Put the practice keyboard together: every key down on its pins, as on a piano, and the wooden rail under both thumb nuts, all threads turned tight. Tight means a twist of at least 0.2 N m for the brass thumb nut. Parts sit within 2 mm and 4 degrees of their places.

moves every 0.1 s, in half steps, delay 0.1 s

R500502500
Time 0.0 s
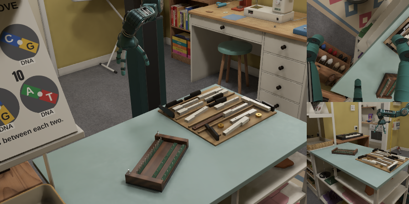C529 R467663635500600500568500427148t500416653i573542653m427542653e498606685

R496494491496496501500t500506500i495497500m505497500
R488482477491492504500t500512500i490494500m510494500
R484462466486484509500t500511500i490494500m510494500
R486440460481476512500t500509500i491495500m509495500
R518426471485458515500t500506500i491495500m509495500
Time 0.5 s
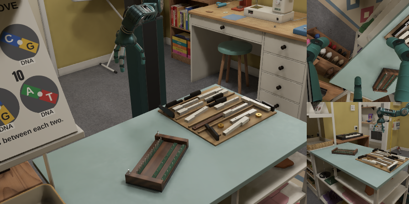C529 R464655628495599491575497434126t500428653i562536653m438536653e499606685

R565422493492440519500t500505500i491495500m509495500
R605434515498430520500t500505500i491495500m509495500
R625454529503430517500t500507500i491495500m509495500
R633476537506434511500t500508500i491495500m510495500
R634492542509440508500t500508500i490494500m510494500
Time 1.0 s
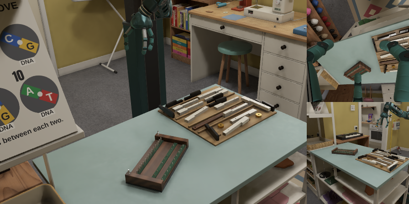C529 R488640631489598483599509485099t500438653i548528653m452528653e514616697

R632502543509442504500t500508500i490494500m510494500
R634506544510442502500t500508500i490494500m510494500
R634506546510442502500t500508500i490494500m510494500
R635506548508444502500t500508500i489494500m511494500
R635506550508444500500t500511500i489494500m511494500
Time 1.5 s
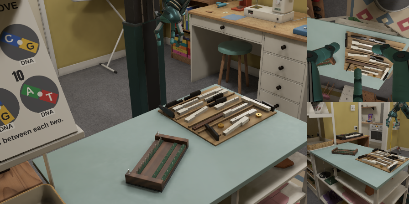C529 R522640642492599485593512536068t500451653i534520653m466519653e525622710

R632506551510442500500t500512500i489493500m511493500
R630506553512442500500t500512500i489494500m511494500
R627508557513444498500t500513499i495497499m506497499
R625510560513444498500t500513499i496497499m504498499
R624510564515444499500t500507499m502499499
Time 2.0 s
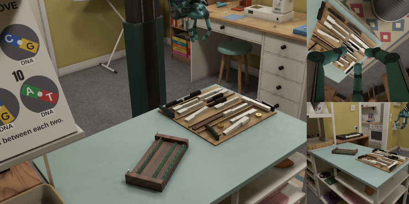C529 R555641657497600492564508577036t500470652i521512652m479512652e534623717

R614510562516446501500t500507497i486492494m513492494
R598510559516452501500t500501500i499499500m501499500
R584508550512458500500t500503501
R572506539510462500500t500501502
R558504526506470501500t500503501
